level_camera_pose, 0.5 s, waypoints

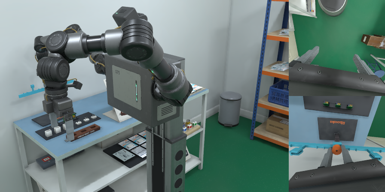R -658 668 1887, 0 100 0, -45 0 -89, 29. L -280 470 876, 0 100 0, 64 0 -77, 110. Base. Camera 1703, -1 38 93, 100 2 0
R336667722500600500455500411029 L430618469500600500564500423110 B500500500

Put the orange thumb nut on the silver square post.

R335667722500600500416500446000
